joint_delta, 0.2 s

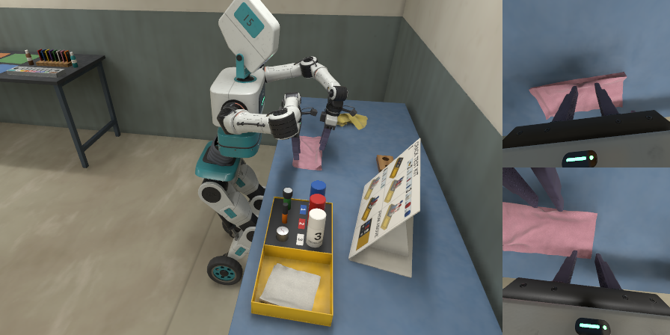R joints 114 42 -101 136 -81 82 -85, 322 -140 66, 14 -1 -99, -6 -100 0, 45. L joints 105 0 -100 71 -64 90 66, 435 -48 69, -16 1 -99, -4 -100 -1, 42. Torso joints 281. Base. Camera 331 -1447 888, -14 81 -57, 99 16 -1

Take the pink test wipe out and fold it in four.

R495499498500494497492500 L491444502446499496508500 B500500500
